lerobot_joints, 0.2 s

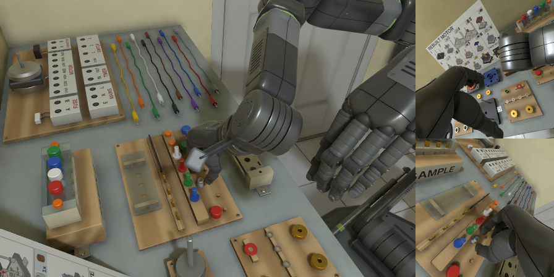R joints 115 17 -114 71 -100 104 -49, 612 -201 52, 1 -6 -100, 12 -99 6, 9, tips 15 29 125, 15 64 126, 6 43 74, -9 40 66, -22 40 59. L joints 115 17 -70 93 -111 103 -110, 531 13 241, 0 0 -100, -100 0 0, 96, tips 15 12 123, 21 -106 124, 4 -106 125, -13 -107 122, -28 -104 102. Torso joints 177. Camera 825 158 517, -39 -63 -67, -86 51 2
{"right_j1.pos": 114.7, "right_j2.pos": 16.6, "right_j3.pos": -113.6, "right_j4.pos": 70.5, "right_j5.pos": -99.7, "right_j6.pos": 104.5, "right_j7.pos": -48.6, "right_grip.pos": 10, "right_thumb_x.pos": 14.9, "right_thumb_y.pos": 29.3, "right_thumb_z.pos": 124.7, "right_index_x.pos": 15.2, "right_index_y.pos": 64.3, "right_index_z.pos": 126.0, "right_middle_x.pos": 5.9, "right_middle_y.pos": 43.0, "right_middle_z.pos": 74.4, "right_ring_x.pos": -9.5, "right_ring_y.pos": 40.2, "right_ring_z.pos": 65.5, "right_little_x.pos": -21.7, "right_little_y.pos": 39.5, "right_little_z.pos": 59.5, "left_j1.pos": 114.9, "left_j2.pos": 16.8, "left_j3.pos": -70.5, "left_j4.pos": 92.9, "left_j5.pos": -110.9, "left_j6.pos": 103.1, "left_j7.pos": -110.0, "left_grip.pos": 100, "left_thumb_x.pos": 15.0, "left_thumb_y.pos": 12.0, "left_thumb_z.pos": 123.1, "left_index_x.pos": 21.1, "left_index_y.pos": -105.6, "left_index_z.pos": 124.2, "left_middle_x.pos": 3.9, "left_middle_y.pos": -106.2, "left_middle_z.pos": 125.3, "left_ring_x.pos": -12.6, "left_ring_y.pos": -106.9, "left_ring_z.pos": 121.5, "left_little_x.pos": -28.2, "left_little_y.pos": -104.4, "left_little_z.pos": 102.2, "t1.pos": 177.2}

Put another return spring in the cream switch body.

{"right_j1.pos": 113.8, "right_j2.pos": 16.6, "right_j3.pos": -113.9, "right_j4.pos": 69.5, "right_j5.pos": -99.8, "right_j6.pos": 104.4, "right_j7.pos": -47.8, "right_grip.pos": 10, "right_thumb_x.pos": 14.9, "right_thumb_y.pos": 28.6, "right_thumb_z.pos": 124.7, "right_index_x.pos": 15.0, "right_index_y.pos": 64.2, "right_index_z.pos": 126.0, "right_middle_x.pos": 5.7, "right_middle_y.pos": 43.2, "right_middle_z.pos": 74.6, "right_ring_x.pos": -9.5, "right_ring_y.pos": 40.2, "right_ring_z.pos": 65.6, "right_little_x.pos": -21.4, "right_little_y.pos": 39.5, "right_little_z.pos": 58.9, "left_j1.pos": 114.9, "left_j2.pos": 16.8, "left_j3.pos": -70.5, "left_j4.pos": 93.0, "left_j5.pos": -110.9, "left_j6.pos": 103.1, "left_j7.pos": -109.9, "left_grip.pos": 100, "left_thumb_x.pos": 15.0, "left_thumb_y.pos": 12.0, "left_thumb_z.pos": 123.1, "left_index_x.pos": 21.1, "left_index_y.pos": -105.6, "left_index_z.pos": 124.2, "left_middle_x.pos": 3.9, "left_middle_y.pos": -106.2, "left_middle_z.pos": 125.3, "left_ring_x.pos": -12.6, "left_ring_y.pos": -106.9, "left_ring_z.pos": 121.5, "left_little_x.pos": -28.2, "left_little_y.pos": -104.4, "left_little_z.pos": 102.2, "t1.pos": 177.1}
